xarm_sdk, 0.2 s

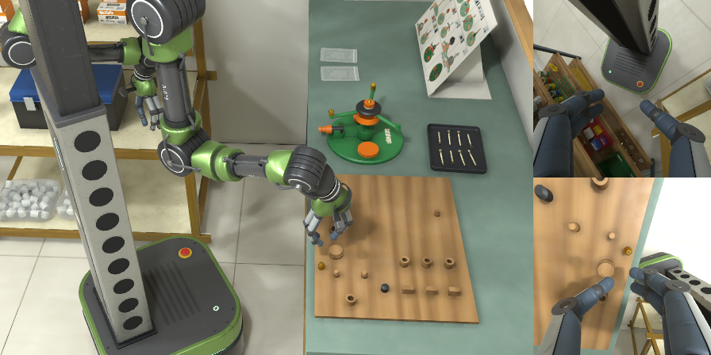R 299 -524 934, -6 1 -100, -98 21 6, 21, tips 0 -20 146, 12 18 147, -12 18 147. L 116 189 827, -9 -39 -92, -24 90 -36, 49, tips 0 34 146, 12 -32 146, -12 -33 147. Base. Camera -291 -1390 2118, 33 64 -69, 89 -46 -1
right.set_servo_cartesian([299.1, -524.1, 934.0, 176.7, 0.0, -102.4])
right.set_gripper_position(140)
right.move_thumb(0.0, -19.6, 145.5)
right.move_index(11.5, 18.2, 146.5)
right.move_middle(-11.5, 18.4, 146.8)
left.set_servo_cartesian([115.5, 188.6, 827.1, -158.5, -10.3, -168.9])
left.set_gripper_position(332)
left.move_thumb(0.0, 33.7, 145.6)
left.move_index(11.5, -32.4, 146.2)
left.move_middle(-11.5, -32.9, 146.7)
base.move(0.0, 0.0, 0.0)

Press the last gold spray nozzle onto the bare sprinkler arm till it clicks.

right.set_servo_cartesian([280.1, -552.3, 925.4, 176.7, 0.1, -105.4])
right.set_gripper_position(139)
right.move_thumb(0.0, -19.5, 145.5)
right.move_index(11.5, 18.0, 146.6)
right.move_middle(-11.5, 18.3, 146.9)
left.set_servo_cartesian([115.5, 188.4, 827.0, -158.5, -10.4, -168.9])
left.set_gripper_position(336)
left.move_thumb(0.0, 34.0, 145.6)
left.move_index(11.5, -32.7, 146.2)
left.move_middle(-11.5, -33.5, 146.7)
base.move(0.0, -0.2, 0.0)
